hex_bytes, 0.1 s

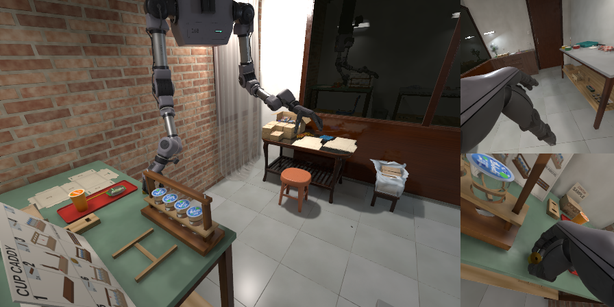R -366 546 824, 0 100 0, -75 0 -67, 22, tips 15 27 124, 22 64 125, 5 65 125, -12 41 57, -27 39 52. L 378 330 1009, 0 87 -49, -89 23 40, 96, tips 15 12 123, 26 -105 124, 5 -106 125, -16 -106 122, -40 -102 103. Base. Camera 1380, -1 40 91, 100 3 0

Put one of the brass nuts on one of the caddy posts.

80180171E800800800EB78018157FD8008008008008008007FE80E7F27FD80D7F0800800800800800800000800800800800800800800800800800800800800800800800800800
